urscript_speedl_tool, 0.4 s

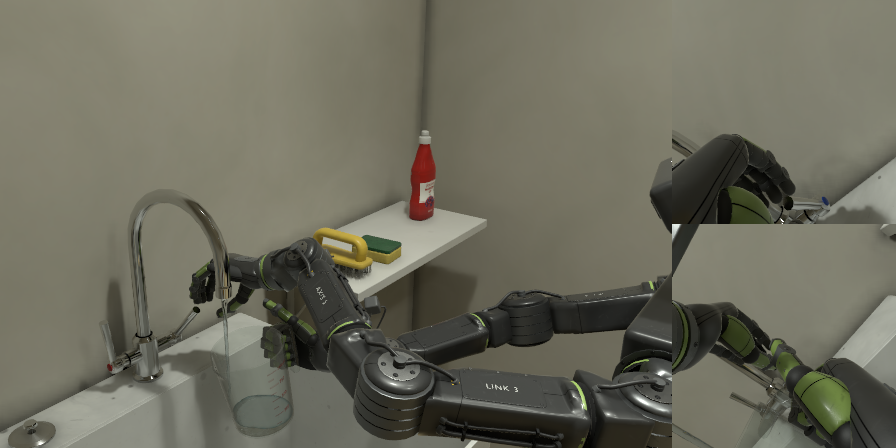R -132 575 1008, -86 -8 -50, -50 -1 86, 0, tips 66 95 79, 22 46 64, 5 46 61, -13 44 57, -29 44 53. L -209 530 1080, -53 84 12, 69 51 -51, 22, tips 15 -29 125, 21 -66 125, 4 -66 125, -12 -66 122, -28 -68 110. Camera 1520, 0 33 94, 100 0 0

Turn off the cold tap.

speedl(in_tool([0.000, 0.000, 0.000, 0.00, 0.00, 0.00]), a=5) # right
rq_move(255) # right
set_thumb([0.000, 0.000, 0.000]) # right
set_index([0.000, 0.000, 0.000]) # right
set_middle([0.000, 0.000, 0.000]) # right
set_ring([0.000, 0.000, 0.000]) # right
set_little([0.000, 0.000, 0.000]) # right
speedl(in_tool([-0.001, 0.029, 0.005, -0.02, 0.01, 0.00]), a=5) # left
rq_move(231) # left
set_thumb([0.000, -0.013, 0.000]) # left
set_index([0.000, 0.016, 0.000]) # left
set_middle([0.000, 0.012, 0.000]) # left
set_ring([0.000, 0.016, 0.000]) # left
set_little([0.000, 0.018, 0.000]) # left
